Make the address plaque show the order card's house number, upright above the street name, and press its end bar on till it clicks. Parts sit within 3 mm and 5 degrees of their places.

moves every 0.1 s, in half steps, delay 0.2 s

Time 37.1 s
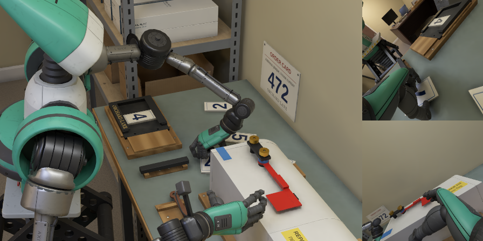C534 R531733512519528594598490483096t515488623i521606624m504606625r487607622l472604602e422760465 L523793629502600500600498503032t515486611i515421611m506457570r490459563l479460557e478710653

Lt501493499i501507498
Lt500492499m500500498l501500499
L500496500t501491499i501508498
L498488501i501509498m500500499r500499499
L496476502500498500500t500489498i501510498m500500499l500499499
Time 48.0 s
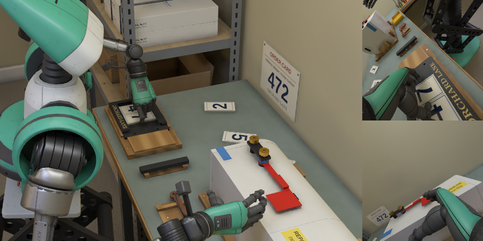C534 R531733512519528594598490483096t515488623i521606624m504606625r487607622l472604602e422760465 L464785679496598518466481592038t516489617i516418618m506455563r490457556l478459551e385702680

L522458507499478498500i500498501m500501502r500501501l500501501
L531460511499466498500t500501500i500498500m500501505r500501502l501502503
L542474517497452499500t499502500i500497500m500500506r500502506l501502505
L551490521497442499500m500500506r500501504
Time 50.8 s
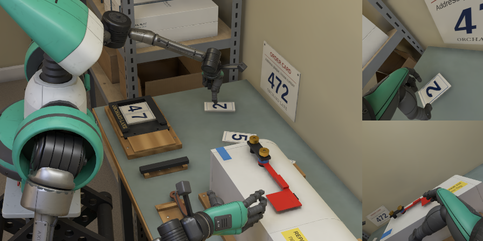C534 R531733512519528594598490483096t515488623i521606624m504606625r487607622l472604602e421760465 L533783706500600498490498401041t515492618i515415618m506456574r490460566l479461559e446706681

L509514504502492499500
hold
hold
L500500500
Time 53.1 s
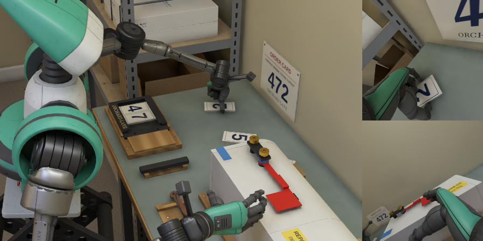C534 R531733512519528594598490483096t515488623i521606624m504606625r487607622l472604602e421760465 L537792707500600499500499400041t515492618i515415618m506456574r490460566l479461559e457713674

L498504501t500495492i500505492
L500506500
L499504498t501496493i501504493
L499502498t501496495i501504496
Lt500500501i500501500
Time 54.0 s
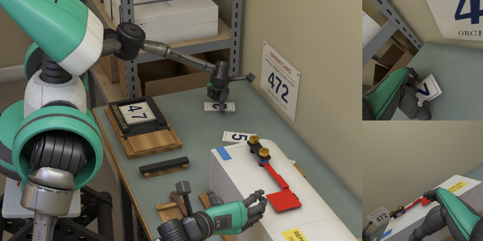C534 R531733512519528594598490483096t515488623i521606624m504606625r487607622l472604602e422760465 L537793707500600499500499400032t515486610i516421610m506456573r490460565l479461559e457713674

L500494500t501490496m500500497r500499498l500499498
L500494500i501508497r500499498
L500494500t500489497i501510497m500500498r500499498l501499498
L500494500
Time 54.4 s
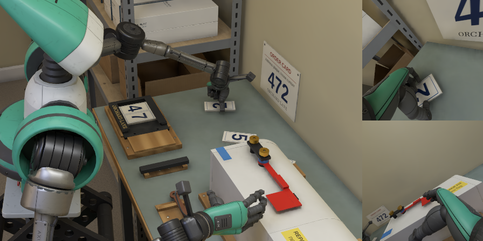C534 R531733512519528594598490483096t515488623i521606624m504606625r487607622l472604602e422760465 L537792707500600499500499400032t516486609i516420609m506456569r490459562l478460556e457713674

Lt500488498i502512497r500500498
hold
Lt500487497i502513496m500500499r500499499l500500499
hold
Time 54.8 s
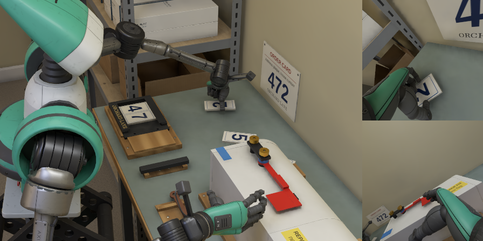C534 R531733512519528594598490483096t515488623i521606624m504606625r487607622l472604602e422760465 L537792707500600499500499400032t516486609i516421609m506456568r490459560l479460555e457713674

Lt500485496i502514495m500500498r500499499
hold
L500494500t500484496i502515495l500499499
L500484500
L495466496502506499500t500482495i502517494m500499499r499500499
L486448487504514495500
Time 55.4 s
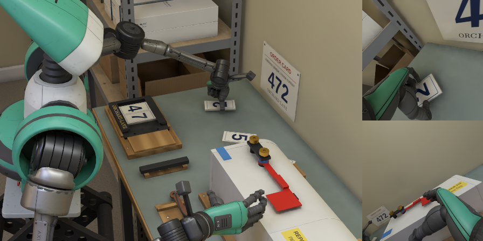C534 R531733512519528594598490483096t515488623i521606624m504606625r487607622l472604602e422760465 L537791707500600499500499400032t516486609i516421609m506456566r490458559l478459553e457712675

L474434480510526488500
L462424470520538478500t500480495i503519494m500500499r500499498l500500499
L451430462531548473500
L444450452540556468500t500479494i503520493m500500499
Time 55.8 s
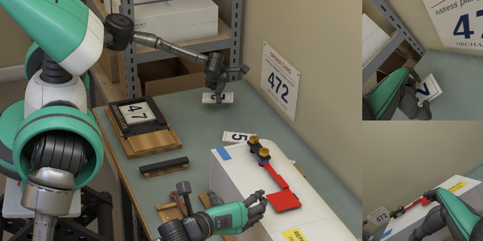C534 R531733512519528594598490484096t515488623i521606624m504606625r487607622l472604602e422760465 L534781705506600504487505401033t516486609i516421608m506455565r490458558l478459553e449708680

L442470449545562470500
L441482447548564475500t501478493i503521492m500500499l500500499
L444488448545562486500
L445492450536560500500
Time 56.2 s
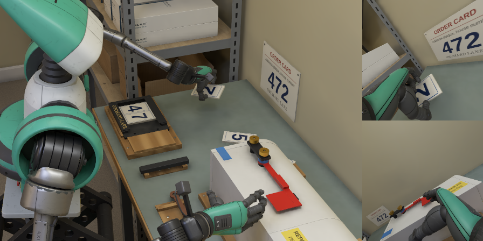C534 R531733512519528594598490484096t515488623i521606624m504606625r487607622l472604602e422760465 L524771696532591526455539419033t516486610i516421609m506455564r490457557l478459552e424705687

L447496453531558513500
L446500456528558519500
L447500458527558522500e421482482
L447500458525558523500e421482478
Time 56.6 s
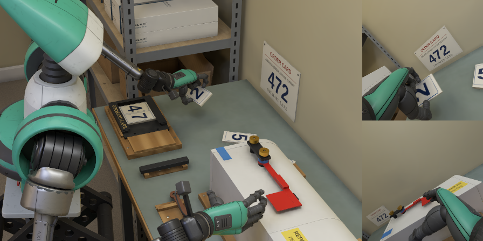C534 R531733512519528594598490484096t515488623i521606624m504606625r487607622l472604602e422760465 L512768685543584533425554461032t516486610i516421609m506456564r490457557l478459551e402701686

L449500457525558523500
L447500458524558524500
L447500458524558524500
L447500458524558524500
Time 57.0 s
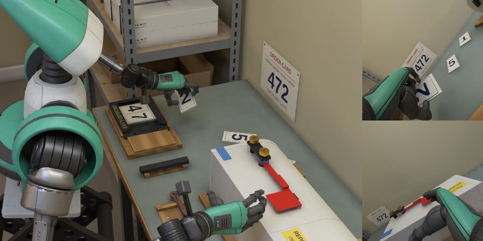C534 R531733512519528594598490484096t515488623i521606624m504606625r487607622l472604602e422760465 L503768677542585532411545499032t516486610i516421609m506456564r490457557l478459551e390698683

L448502459522558525500
L451504462516556528500
L455506465510554533500
L460508466500550536500
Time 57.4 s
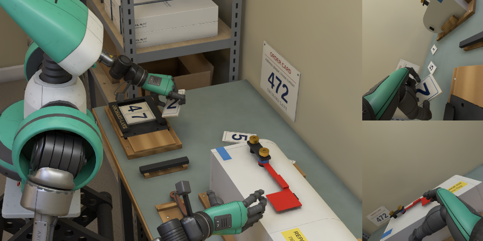C534 R531733512519528594598490483096t515488623i521606624m504606625r487607622l472604602e422760465 L492769669540587529413526541032t516486610i516421609m506456564r490457557l478459551e383687678

L466512468495546539500
L464516469491548540500e584438497
L458520466487556545500
L456530466484554544500
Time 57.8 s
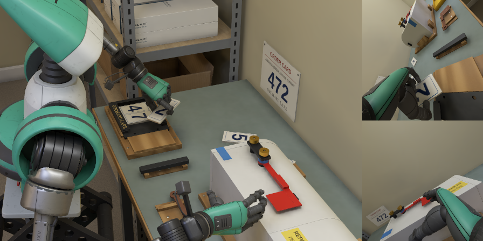C534 R531733512519528594598490483096t515488623i521606624m504606625r487607622l472604602e421760465 L483771660523596517432504573032t516486610i516421609m506456564r490457557l478459551e400665677

L459544467482546536500
L466546473486534525500
L475536481491522514500
L485520488496512506500
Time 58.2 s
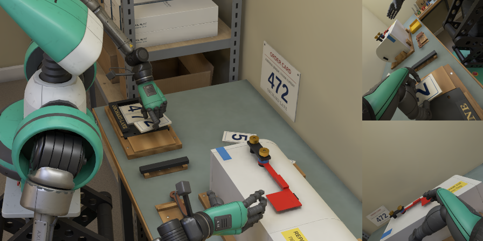C534 R531733512519528594598490483096t515488623i521606624m504606625r487607622l472604602e421760465 L474780653501600503459498591032t516486610i516421609m506456564r490457557l478459551e413667680

hold
L499500498500502500500
hold
hold
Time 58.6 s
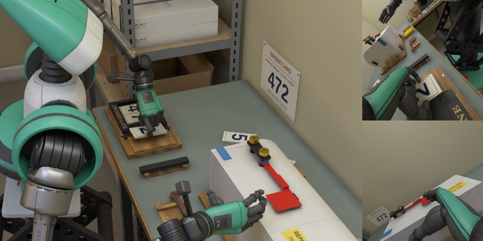C534 R531733512519528594598490483096t515488623i521606624m504606625r487607622l472604602e421760465 L472782651499600501465499593032t516486610i516421609m506456564r490457557l478459551e415670681

L501502502
L500504504
L500506504502502499500
L498508505
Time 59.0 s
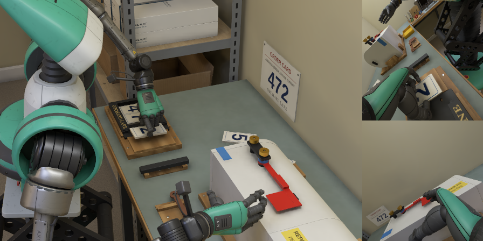C534 R531733512519528594598490483096t515488623i521606624m504606625r487607622l472604602e421760465 L472783651499600501465499594032t516486610i516421609m506456564r490457557l478459551e415670681

L500508504
L501508506499502498500t499478492i504521493m500499499r500500499
L501508506
L499508507502502499500
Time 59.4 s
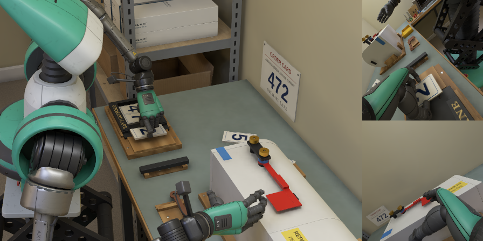C534 R531733512519528594598490483096t515488623i521606624m504606625r487607622l472604602e421760465 L472784652499600502466498594032t516486610i516421609m506455564r490457557l478459551e416671682

L498508505502502499500
L499508503
L500510500
L500510500
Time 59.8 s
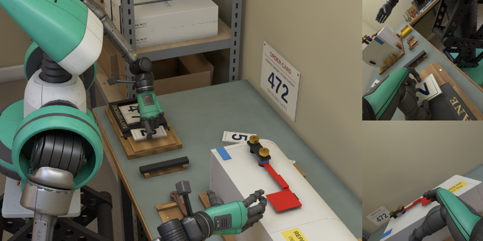C534 R531733512519528594598490483096t515488623i521606624m504606625r487607622l472604602e421760465 L472786654500600502467498594032t515484609i517419610m506455563r490457556l478459551e416673683

L500510500
L500498500
hold
hold
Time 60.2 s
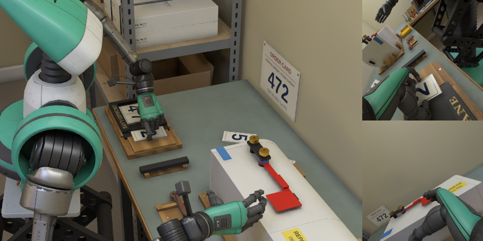C534 R531733512519528594598490484096t515488623i521606624m504606625r487607622l472604602e421760465 L472787654501600502467498595032t515484609i517419609m506455563r490457556l478459551e416674683

hold
hold
Lt502480493i502523491
L498498505
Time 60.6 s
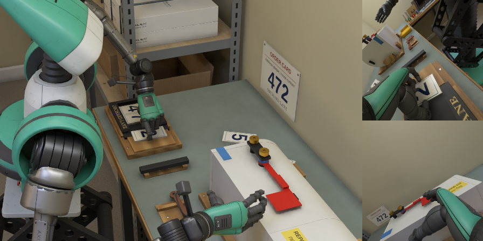C534 R531733512519528594598490483096t515488623i521606624m504606625r487607622l472604602e421760465 L472787654500600502467498595032t515484609i517419610m506455563r490457556l478459551e416674683

L494500514
L490500521
L490500525
L493498522
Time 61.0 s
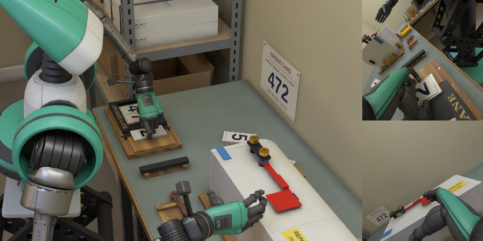C534 R531733512519528594598490483096t515488623i521606624m504606625r487607622l472604602e421760465 L471787656500600502467498595032t516485609i516420609m506455563r490457556l478459551e415674683

hold
L499498503
hold
hold
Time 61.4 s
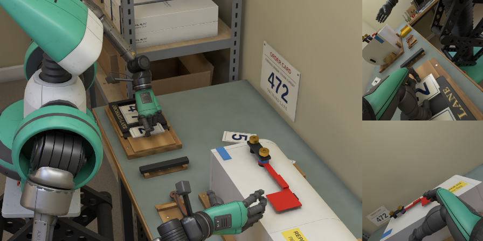C534 R531733512519528594598490483096t515488623i521606624m504606625r487607622l472604602e421760465 L470787659500600502467498595032t516485609i516420609m506455563r490457556l478459551e414674683

L500500500t500489497i502512497
Lt500499500i500501500
Lt500501502i500499502
Lt499501502i499498503
Lt499502505i499497505
Lt499503506i500497505
Lt500503505i500497504
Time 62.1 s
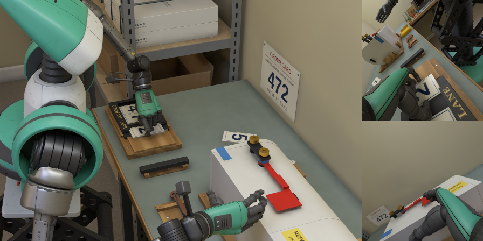C534 R531733512519528594598490483096t515488623i521606624m504606625r487607622l472604602e421760465 L470787659500600502467498595035t516486612i515417613m506455563r490457556l478459551e414674683

Lt501501503
Lt499501501i500498502
Lt499501501i500498502
Lt499500500i500497501
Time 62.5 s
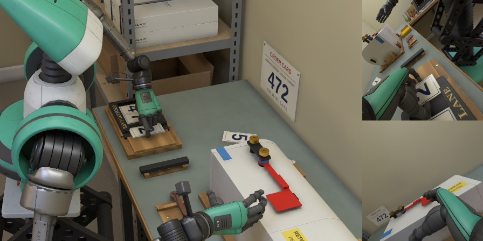C534 R531733512519528594598490483096t515488623i521606624m504606625r487607622l472604602e421760465 L470787659500600502467498595037t515488617i515417617m506455563r490457556l478459551e414673683

Lt500500499
L498502501503500501500
L500498500505500502500t501501499
L499496498509500504500t501500499
L500494496512500505500i500497500
L497494495514502506500
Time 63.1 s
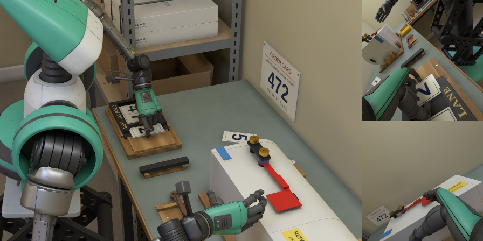C534 R531733512519528594598490483096t515488623i521606624m504606625r487607622l472604602e421760465 L470786659499600505467495594039t516489616i515415617m506455563r490457556l478459551e415672682

L495492496516502505500t501500500i500499500
L494494501515500503500t500502501i500501501m500501505r500500503l500500503
L493496513513500503500i500502501m500502507r500501504l501501503
L490498528t499502501m500502507r500502507l501502506
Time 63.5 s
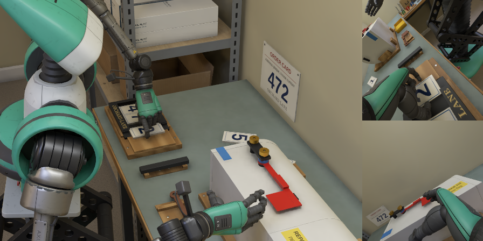C534 R531733512519528594598490483096t515488623i521606624m504606625r487607622l472604602e421760465 L469785659496599515468484593039t517488616i515413617m506455564r490457556l478459552e420666679

L484498544503500501500i500502500m500500505
L484500548t499501500i500502500m500500503r500502503l501501504
L485500541i500502500m500500502r500500502
L489500531501500502500r500500501
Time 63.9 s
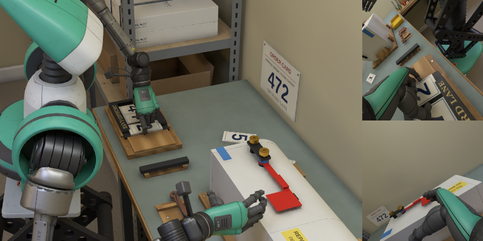C534 R531733512519528594598490484096t515488623i521606624m504606625r487607622l472604602e421760465 L467785665495598518468481593040t516490616i515414618m506456571r490459563l478461557e419664678

L491500522i500502500
L494500514i500503500
hold
hold
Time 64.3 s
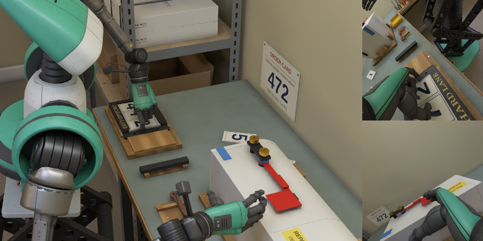C534 R531733512519528594598490483096t515488623i521606624m504606625r487607622l472604602e421760465 L465785670495598518468481593041t515491616i515412618m506457572r490460564l479461558e416665679

Li501507500
hold
L499494503t500495492i500505500m500500502r500500502l500500501
L501478497t501489490i500504500
L508466480499500498500t501489491
L517458455496500497500t502491496i501501500
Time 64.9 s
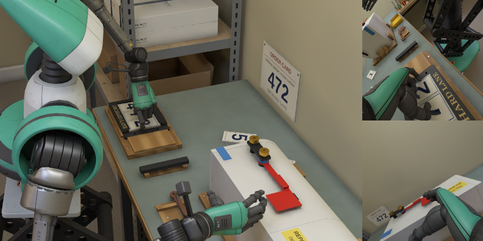C534 R531733512519528594598490483096t515488623i521606624m504606625r487607622l472604602e421760465 L465784671494598518468481593037t515487613i514413617m506457573r490460565l479461559e416665679

L527464430493498499500t500498499i501504500
L534480413492498497500t501491498i502517497m500500498r500500498l500500498
L536494403490498498500t500499500i500504492m500500501r500501500l501500500
L535498401489498497500i501505490m500500501r500500501
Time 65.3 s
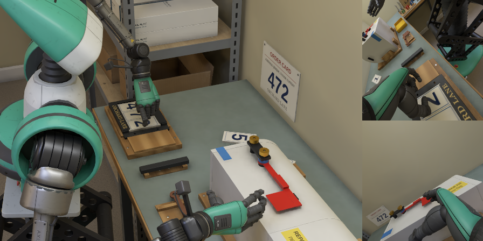C534 R531733512519528594598490483096t515488623i521606624m504606625r487607622l472604602e421760465 L470776658496599515467485593023t517477606i516421617m506457574r490460566l478461559e417659675

L537496400489498497500i501502493m500500501r500500501l500500501
L537496400489498497500i501507497
L537502405489498497500
L535510410491498496500t501494498i501506498m500500499r500500499
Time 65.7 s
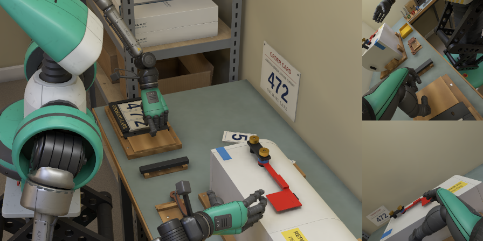C534 R531733512519528594598490483096t515488623i521606624m504606625r487607622l472604602e421760465 L477775638497600508466491594019t517477606i517428607m506457574r490460566l479461559e425660676

L531524421492498497500t502484495i503514494m500500497r500500497l501499498
L524536434494498496500t500499500i500501500m500499500r500500501l501500500
L518540452t500496499i500505499m500500499r500500499l501500499
L513536469t499508503i498492504m500500502r500500502l500501501
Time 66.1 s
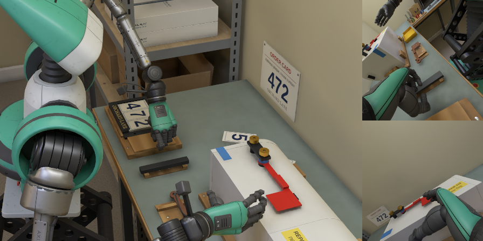C534 R531733512519528594598490483096t515488623i521606624m504606625r487607622l472604602e421760465 L484780621498600503465496594004t518467604i519439604m506457572r490460564l479460558e439666675

L507524483i499495502l500500501
L503512492497500499500r500500501
hold
hold
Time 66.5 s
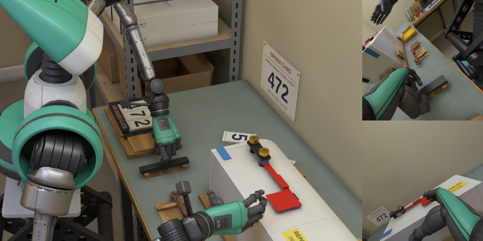C534 R531733512519528594598490483096t515488623i521606624m504606625r487607622l472604602e421760465 L486785616499600502465498594014t517474606i517432607m506457574r490460566l479461560e445670675

hold
L501508497
L501516493499502498500
L499520494
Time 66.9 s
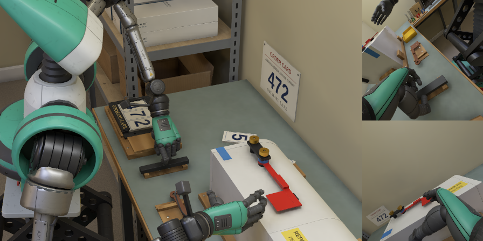C534 R531733512519528594598490483096t515488623i521606624m504606625r487607622l472604602e421760465 L486785616499600502465498594015t517474606i517432608m506457574r490460566l479461560e445671675

L500520496
L499518498
L500516500
L500508500
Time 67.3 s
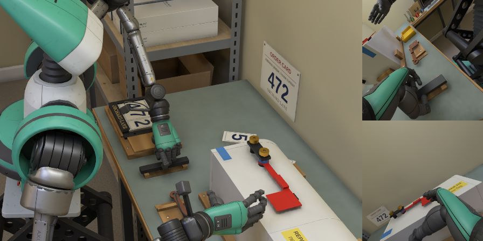C534 R531733512519528594598490483096t515488623i521606624m504606625r487607622l472604602e421760465 L486789615500600501466499594015t517474606i517432608m506457574r490460566l479461560e447674676

hold
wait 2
Lt501495500i501505500
hold
Lt500496500
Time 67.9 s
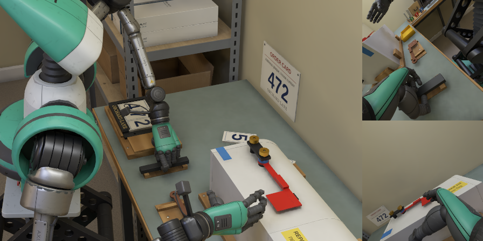C534 R531733512519528594598490483096t515488623i521606624m504606625r487607622l472604602e421760465 L486791615500600501466499594015t517474606i517432608m506457574r490460566l479461560e448676676

Lt500498500i500502500
Lt499500499i500503499
Lt500495497i501508497m500500497r500500498l500500498
Lt501490495i502512494r500500497
